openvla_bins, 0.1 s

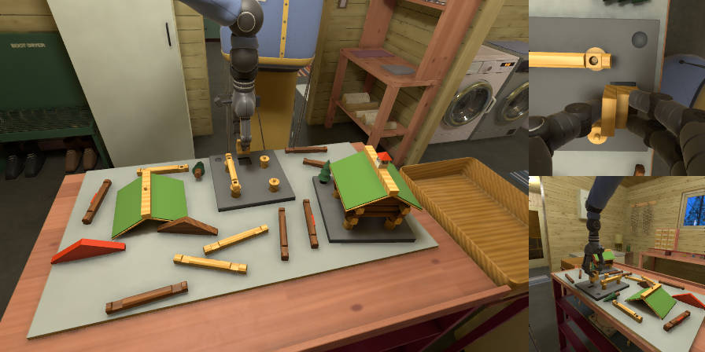R -70 -116 886, -6 75 65, -21 -65 73, 23, tips 0 -25 176, 15 21 178, -15 21 178. Base. Camera 617, 5 -76 -65

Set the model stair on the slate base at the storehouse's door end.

128 134 135 128 125 127 14 128 128 128 128 128 128 128 128 128 128 128 128
